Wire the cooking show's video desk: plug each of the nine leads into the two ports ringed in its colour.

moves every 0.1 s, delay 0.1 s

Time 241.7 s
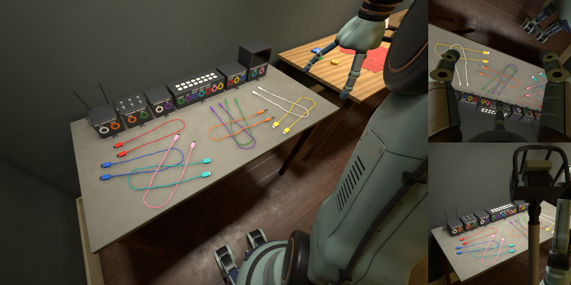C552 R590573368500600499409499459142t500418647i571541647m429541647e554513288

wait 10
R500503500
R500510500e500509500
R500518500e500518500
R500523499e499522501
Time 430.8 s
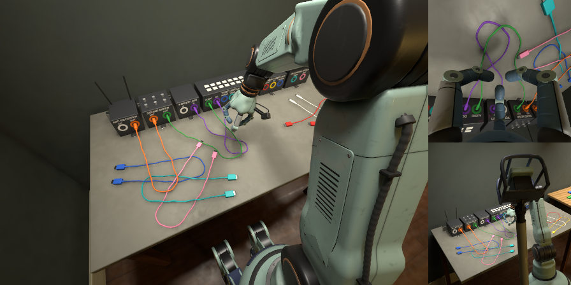C552 R520623366476597492408475471022t500481632i517510633m483510633e541518295

B500488500
B500485500
B500481500
B500478500
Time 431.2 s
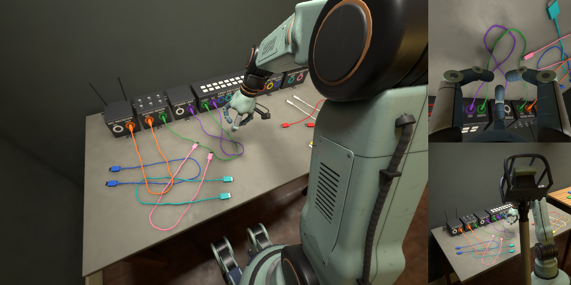C552 R520623366476597492408475471022t500481632i517510633m483510633e540518295

B500475500
B500472500
B500469500
B499467500
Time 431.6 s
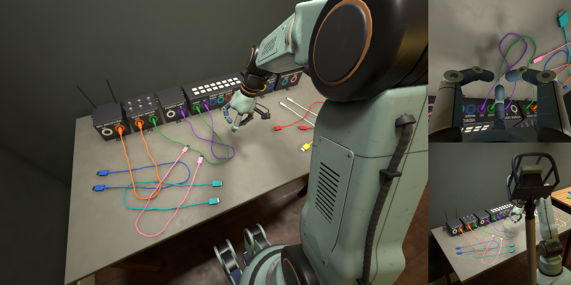C552 R520623366476597492408475471022t500481632i517510633m483510633e540518295

B499464500
B500464500
B500463500
B500462500
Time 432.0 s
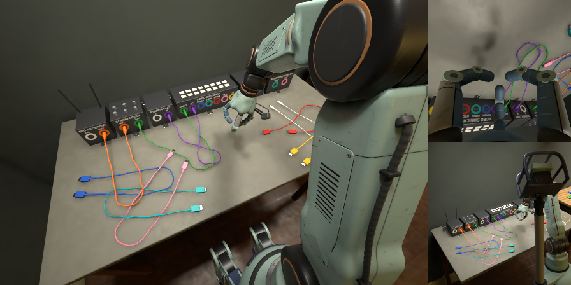C552 R520623366476597492408475471022t500481632i517510633m483510633e539518294

B500462500
B500463500
B500463500
B500464500
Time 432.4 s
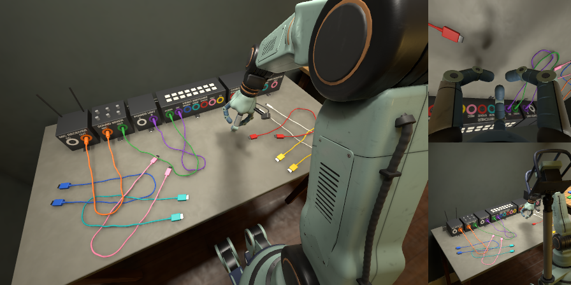C552 R520623366476597492408475471022t500481632i517510633m483510633e539518294

B500465501
B500467501
B499469500
B499472500
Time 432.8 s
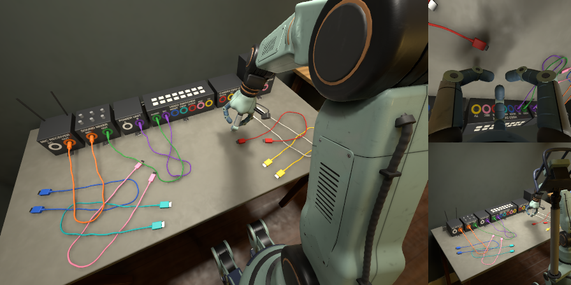C552 R520623366476597492408475471022t500481632i517510633m483510633e539518295

B500475500
B500479500
B500482500
B500485500
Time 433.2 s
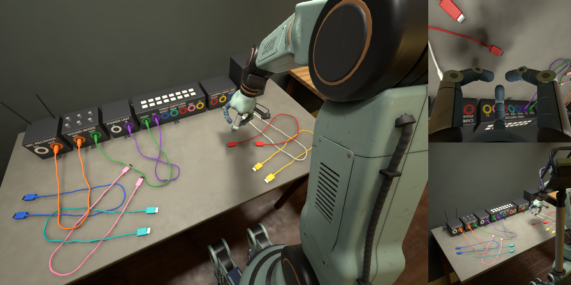C553 R520623366476597492408475471022t500481632i517510633m483510633e540518295

B500489500
B500493500
hold
hold
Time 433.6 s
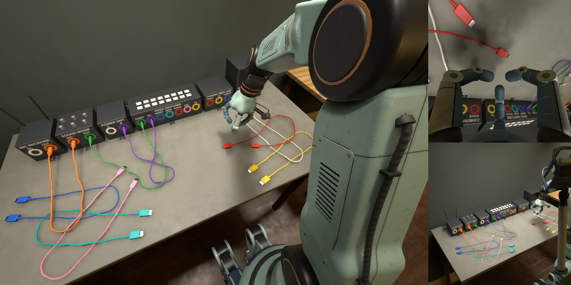C552 R520623366476597492408475471022t500481632i517510633m483510633e541518295

hold
hold
hold
R500506500
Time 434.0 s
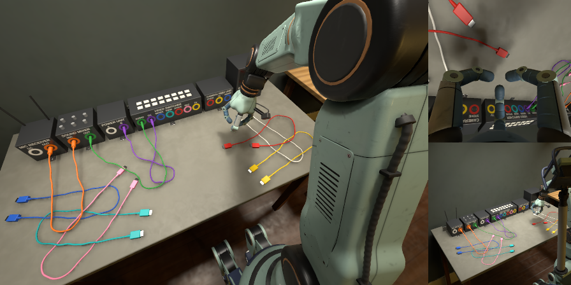C552 R520623366476597492408475471022t500481632i517510633m483510633e541518295

R501513500
R501522501
R501528501
R501524500500501499500
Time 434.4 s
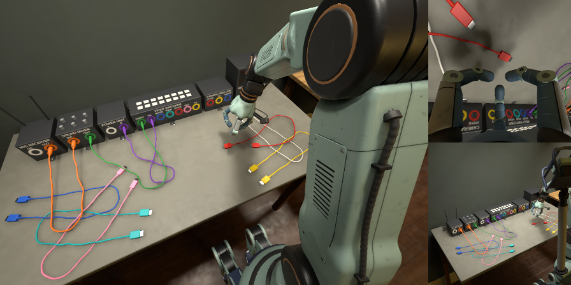C552 R520630366476597492408475470022t500481632i517510633m483510633e541519298

R501516500
R501508500500500500500
hold
R500500500
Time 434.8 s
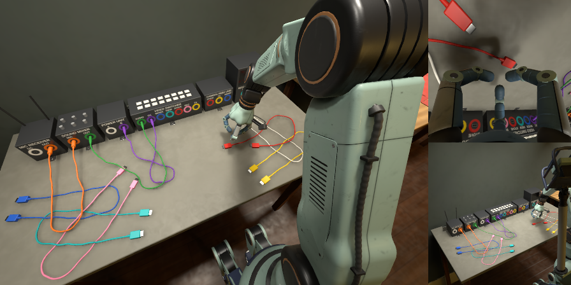C552 R521636366477597492407476471022t500481632i517510633m483510633e540522302

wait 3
Rt500513506
Rt500518500
Rt500524490
Rt500526481
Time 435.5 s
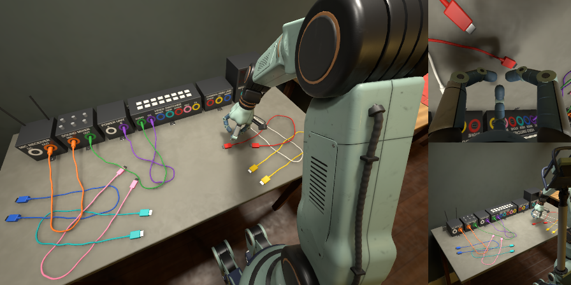C552 R521636366477597492407476471016t500490636i517510633m483510633e540522302

Rt500524479
Rt500520479
Rt500514483
Rt500508489
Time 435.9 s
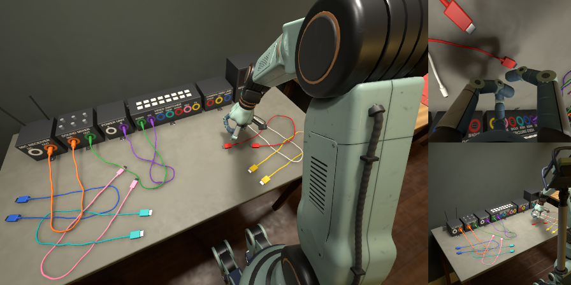C552 R521636366477597492407476471023t500520613i517510633m483510633e540522302

Rt500504495
hold
hold
hold
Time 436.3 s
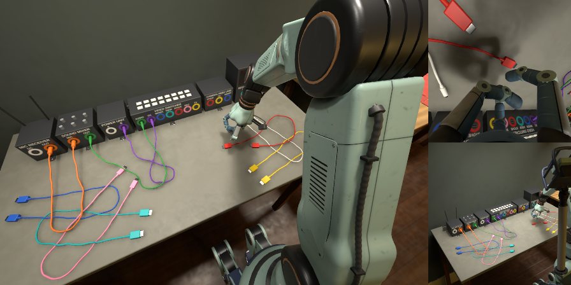C552 R521636366477597492407476471029t500528602i517510633m483510633e540522302

hold
R499501500
hold
R500500500
hold
Rt500500499
R500501499
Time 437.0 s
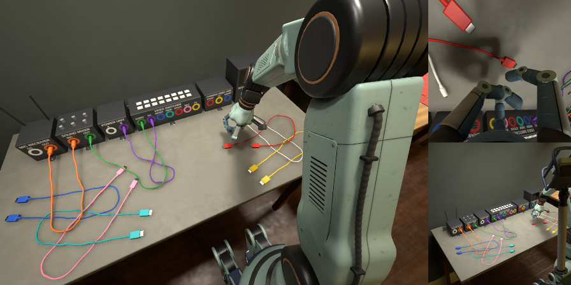C552 R520636366477597492407476471029t500528602i517510633m483510633e540522302

R501507497
R503514494500501500500t500500501
R504523491
R504528491500501500500
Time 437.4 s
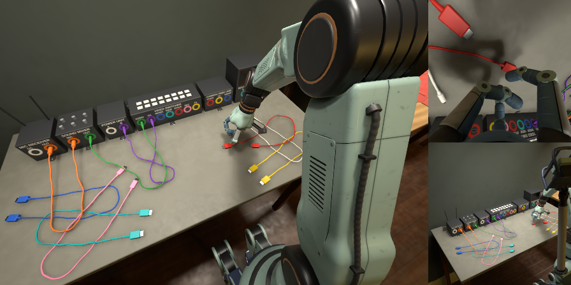C552 R521641364477597492407476472029t500528602i517510633m483510633e540522302

R503523494
R501515497
R500506500
hold
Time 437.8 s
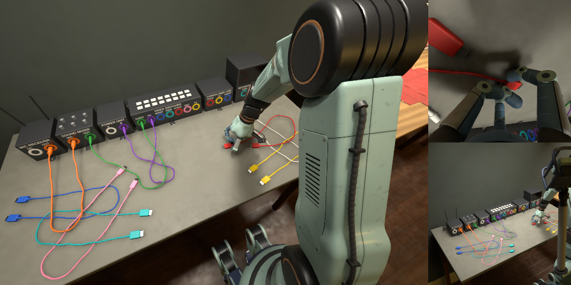C552 R522649362477597492407475472029t500528603i517510633m483510633e540525306

Rt500500499
hold
Ri491494502m510494502
Rt500500501m511494500
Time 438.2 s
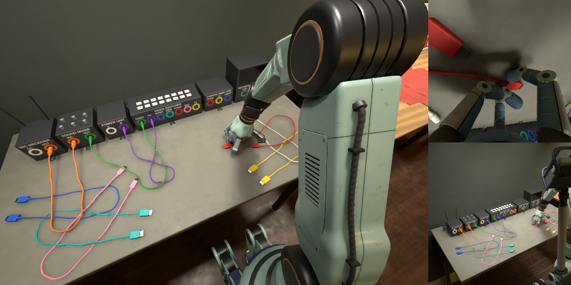C552 R522649362477597492407476472028t500528602i517510633m483510633e540525306

Ri490494502m513492495
Ri486492492m515491489
Ri484491485m515491485
Ri485492486m516493485
